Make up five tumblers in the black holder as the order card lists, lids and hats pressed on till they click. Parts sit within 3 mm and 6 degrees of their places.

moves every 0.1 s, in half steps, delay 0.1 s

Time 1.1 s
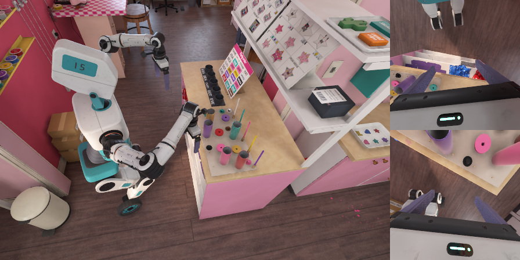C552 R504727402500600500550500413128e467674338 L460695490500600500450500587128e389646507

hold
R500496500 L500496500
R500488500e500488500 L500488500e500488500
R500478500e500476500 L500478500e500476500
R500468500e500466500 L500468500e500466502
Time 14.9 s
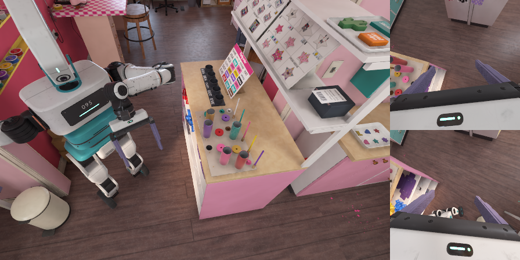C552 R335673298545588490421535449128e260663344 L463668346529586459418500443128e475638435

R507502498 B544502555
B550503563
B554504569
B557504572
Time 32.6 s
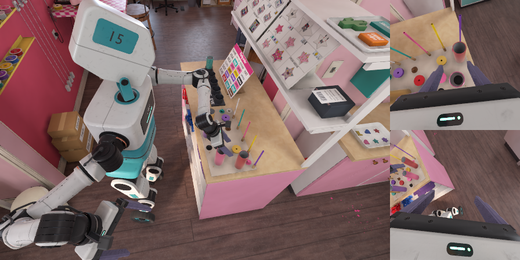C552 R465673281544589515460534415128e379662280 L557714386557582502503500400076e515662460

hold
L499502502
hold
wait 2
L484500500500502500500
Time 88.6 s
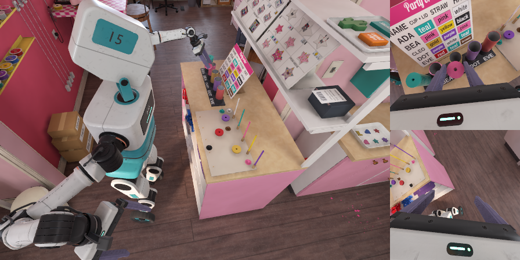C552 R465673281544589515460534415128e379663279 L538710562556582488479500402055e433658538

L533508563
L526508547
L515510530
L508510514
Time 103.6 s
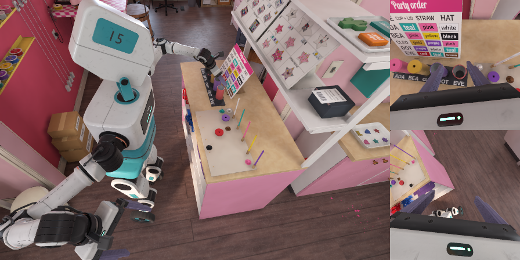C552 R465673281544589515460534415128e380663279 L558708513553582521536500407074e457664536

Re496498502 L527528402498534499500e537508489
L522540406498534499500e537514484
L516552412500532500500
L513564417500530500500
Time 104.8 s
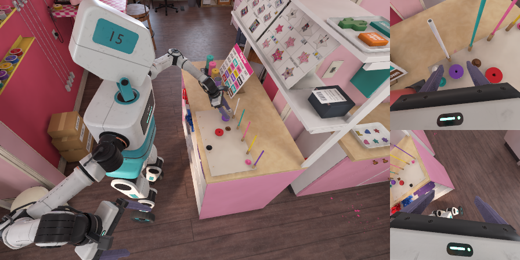C552 R465673281544589515460534415128e379662280 L567737468557582490483500401074e475675527

L500516500
L500534500
L500540500
L498536499
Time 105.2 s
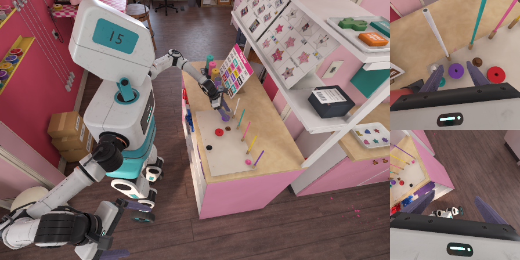C552 R465673281544589515460534415128e379662280 L567742468556582490483500401074e475676527

L498526499500502500500
L500516500
hold
hold
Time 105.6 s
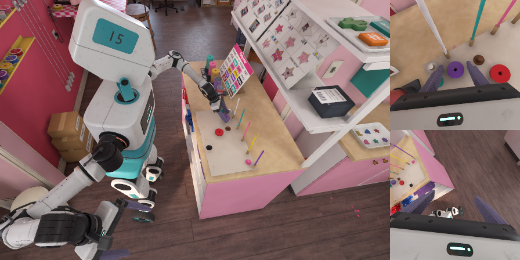C552 R465673281544589515460534415128e379662280 L567747468556582490482500402074e475678526

L499500502500500500460
L499500502500500500460
L500500500500500500460
hold
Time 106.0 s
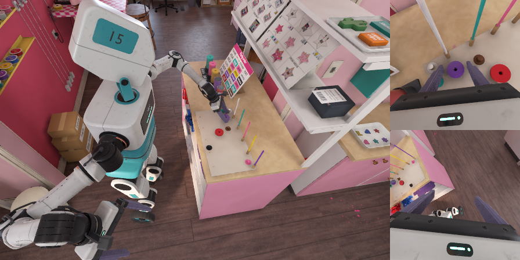C552 R465673281544589515460534415128e379662280 L567747468556582490482500402074e475678526

L500500500500500500460
L500500500500500500490
L499496502500500500490
L497480505500500500490
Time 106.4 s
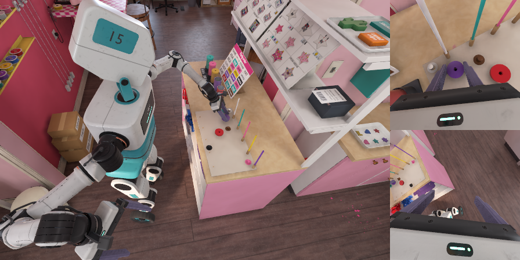C552 R465673281544589515460534415128e379662280 L567747468556582490482500402053e475678526

L493460512
L479444527
L468434544
L457434554
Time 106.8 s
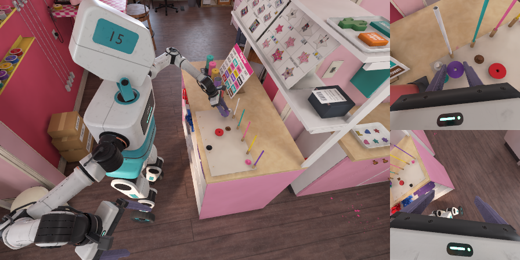C552 R465673281544589515460534415128e379662280 L563737473557582490482500402053e472674529

L452440558500498500500
L449448560
L446450561
L446454566
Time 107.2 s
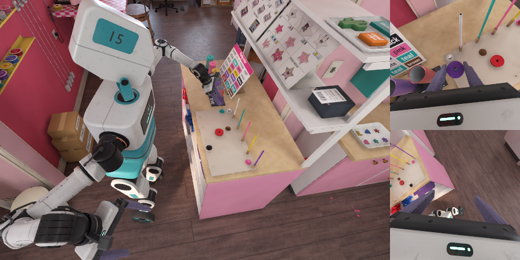C552 R465673281544589515460534415128e379662280 L552724486557582490483500401053e456665536

L452456571
L462460577e422474503
L472462583499498502500e434482498
L480470590e446488497
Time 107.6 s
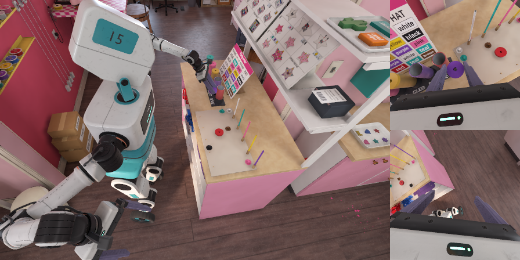C552 R465673281544589515460534415128e379662280 L542714502557582490483500401053e436657538

L486478591e458492496
L491486578e471498497
L494492559e480498498
L497496533
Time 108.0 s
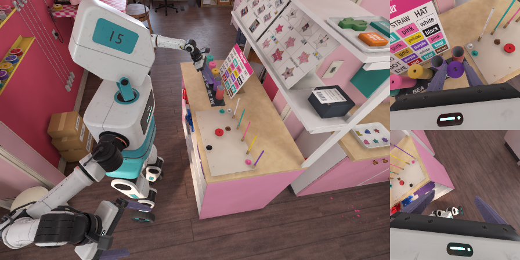C552 R465673281544589515460534415128e379662280 L539709520557582490484499401053e427655537

hold
hold
hold
hold
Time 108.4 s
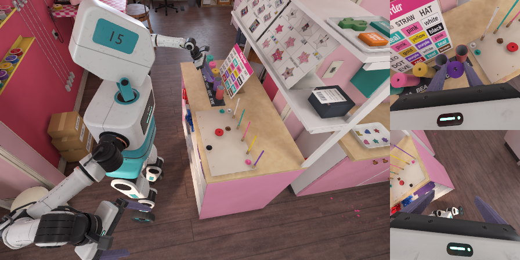C552 R465673281544589515460534415128e379662280 L539709523556582491484500401053e426655537

hold
L528504519
L554508538
L561512542
L556510539501498498500
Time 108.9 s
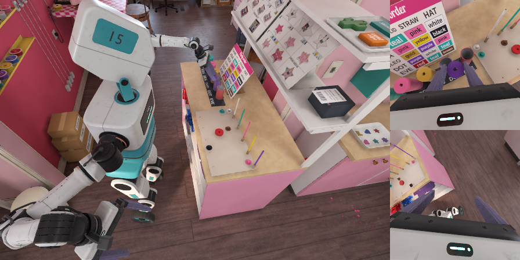C552 R465673281544589515460534415128e379662280 L546710528556582490484499401053e432657538

L538508529
L522508518
L511512509
L504518505
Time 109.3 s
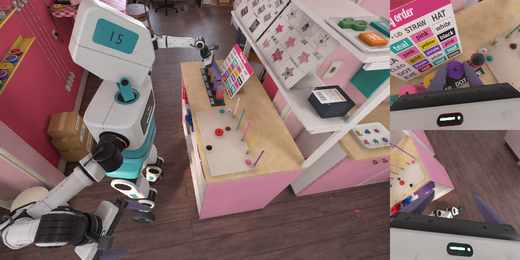C552 R465673281544589515460534415128e379662280 L554713534557582491484499401053e440659538

L501522503
L500522500
L500514500
hold
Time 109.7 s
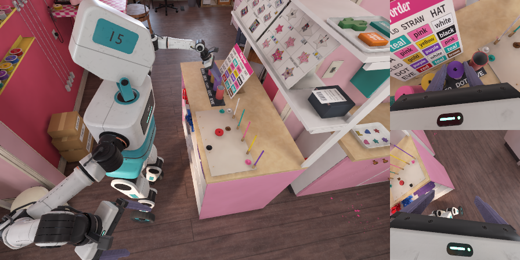C552 R465673281544589515460534415128e379662280 L554717534557582491485500401053e441659538

hold
L500514500
L500520500
L498526499
L500528500
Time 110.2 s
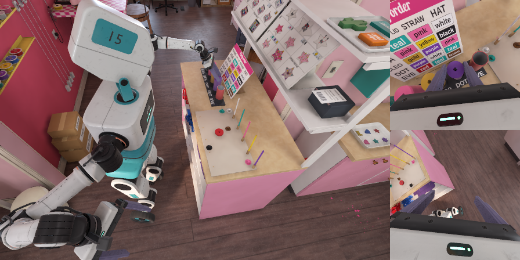C552 R464673281544589515460535415128e379662280 L554717534558581491485500401053e440659538

L499530502
hold
hold
L499516502
L499504502501500505521
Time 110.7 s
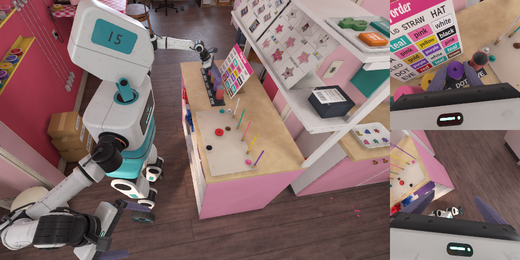C552 R464673281544589515460535415128e379662280 L554717534559580491485500401053e440659538

L500502500
hold
hold
L497494501
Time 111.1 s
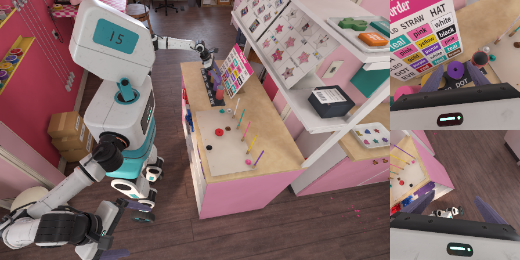C552 R465673281544589515460534415128e379662280 L554717534557582491485500401074e441659538

L489476498500498500500
L481458493500496500500
L480458475500492500500
L484468451500488500500
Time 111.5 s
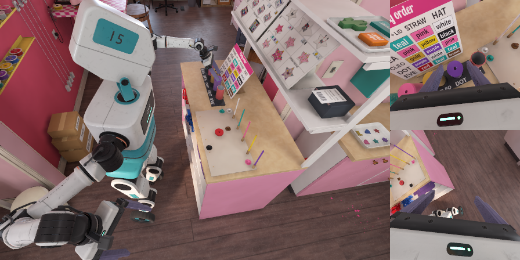C552 R465673281544589515460534415128e379662280 L552712533557582492486500401074e438658538

L491486428499486502500
L494502411499486502500
L498512404500490500500
L499518402500490500500
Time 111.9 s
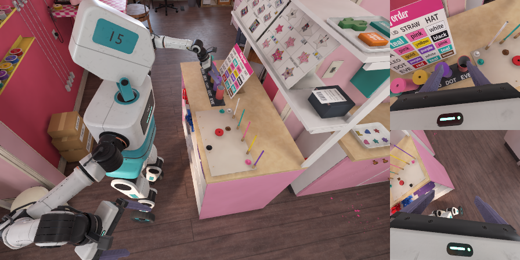C552 R465673281544589515460534415128e379662280 L550708518557582498496500400074e438657538

L501522403498490499500
L502526406497490501500
L502532406499490502500
L502534406500488500500
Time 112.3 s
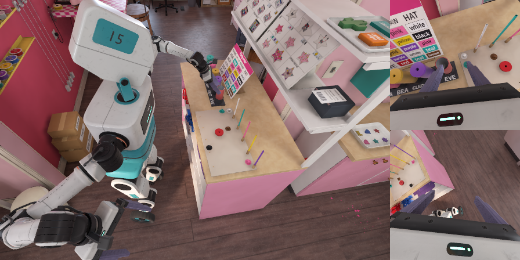C552 R465673281544589515460534415128e379662280 L550713497558582502504500400074e449661537

L502536409500488500500e583530477
L504538410500488500500e589530466
L506538411500488500500
L504540410499490502500
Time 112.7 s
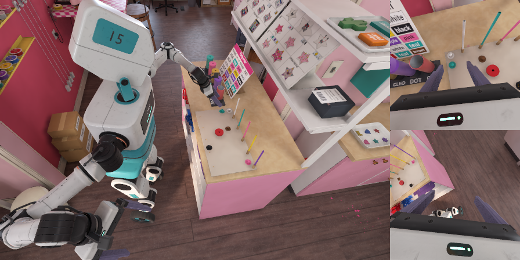C552 R465673281544589515460534415128e379662280 L551721476557582508513500401074e468669532

L504538410500490500500
L505538408500492500500
L507538409500492500500e574536425
L507536412500492500500
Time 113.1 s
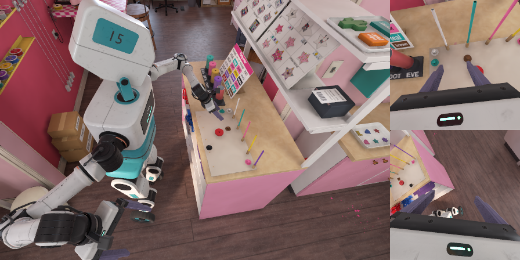C552 R465673281544589515460534415128e379662280 L552730456556582512521500402074e487679518

L507528425
L504522442498498499500
L502512469498498499500
hold
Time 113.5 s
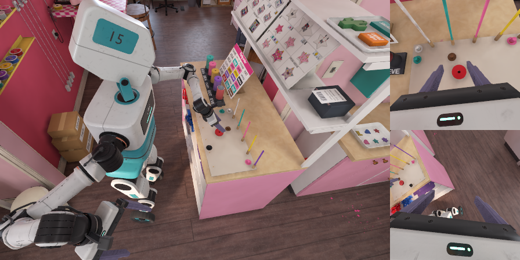C552 R465673281544589515460534415128e379662280 L554736439556582515525500403074e499685503

hold
hold
L500518500
L500536500
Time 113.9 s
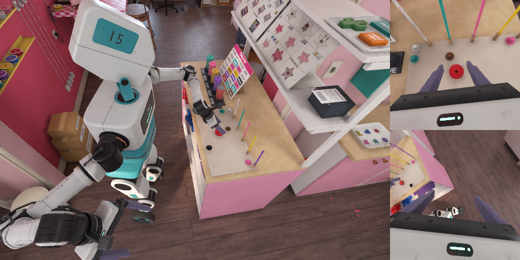C552 R465673281544589515460534415128e379662280 L554737438556582514526500403074e499685502

L500540500
L498534499
L498526499
L500516500
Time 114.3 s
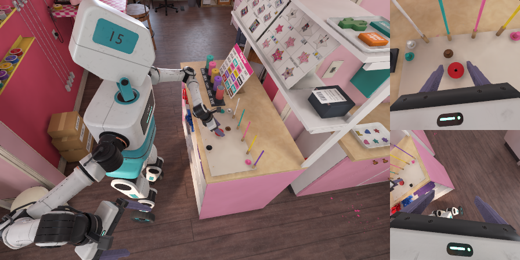C552 R465673281544589515460534415128e379662280 L554745438556582514526500403074e498689501

hold
hold
L500500500500500500460
L500500500500500500460
L500500500500500500460
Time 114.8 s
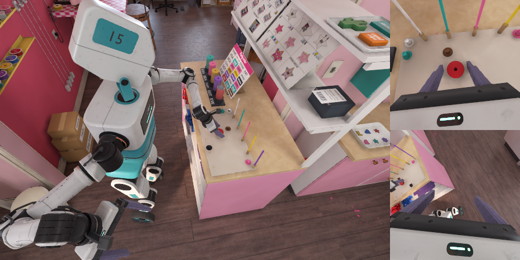C552 R465673281544589515460534415128e379662280 L553747438556582514526500403074e498690501

hold
L500500500500500500460
L500500500500500500490
L502498501500500500490
L500484507500500500490
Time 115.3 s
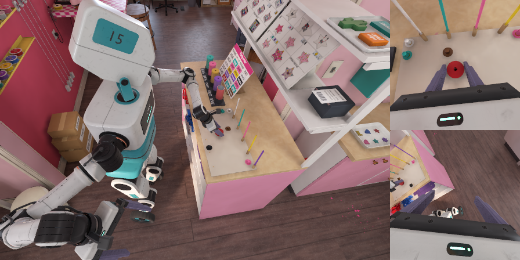C552 R465673281544589515460534415128e379662280 L553747438556582514526500403055e498690501

L500468521
L497456545
L495446569
L494442582e459452566
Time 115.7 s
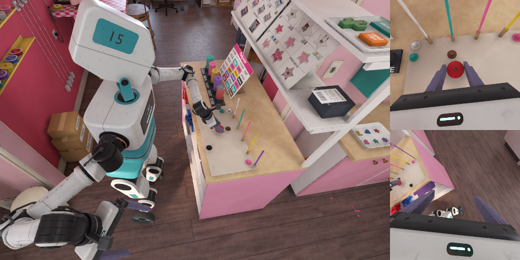C552 R465673281544589515460534415128e379662280 L553741443556582514525500403055e495686506

L494446587e449450568
L494448589502498501500
L495448592
L495450592500498500500
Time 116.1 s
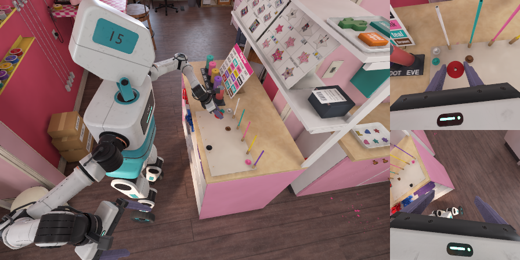C552 R465673281544589515460534415128e379662280 L552728462556582515526500403055e484676521

L495450592500496500500
L493448591500496500500
L494450589500496500500
L494456578502494501500
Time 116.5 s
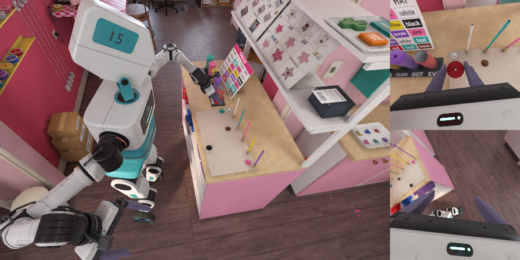C552 R465673281544589515460534415128e379662280 L550717483555582516528499404055e467668532

L496466558
L498482531
L498494511
hold
